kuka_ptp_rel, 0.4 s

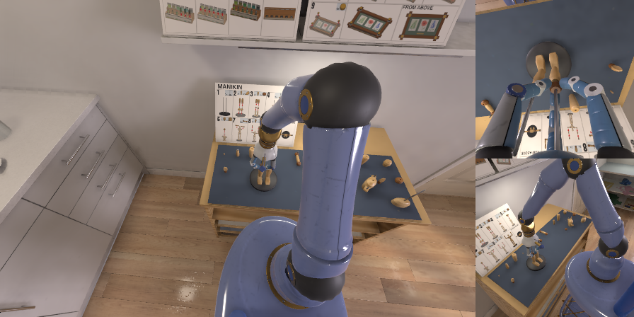R joints -14 25 -1 120 1 35 -40, 442 92 130, 1 1 -100, 62 79 1, 17, tips 0 -15 147, 15 9 146, -15 9 147. Torso joints 576. Base. Camera 12 157 789, 57 5 -82, 9 -100 0

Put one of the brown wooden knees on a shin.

PTP_REL {A1 0.07, A2 1.13, A3 0.07, A4 0.11, A5 0.01, A6 -1.23, A7 -0.02}
GRIP(2.0)
